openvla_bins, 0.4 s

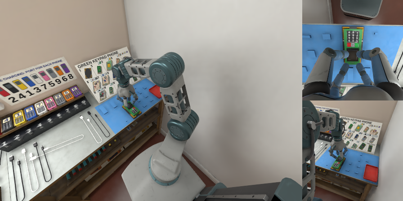R -157 11 771, 0 66 75, -100 -1 0, 37, tips 0 -28 158, 28 0 158, 0 28 158, -28 0 158. Base. Camera 666, 0 -65 -76

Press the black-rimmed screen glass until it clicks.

128 126 126 128 128 128 67 128 124 128 132 128 128 128 133 128 124 128 128 128 128 128
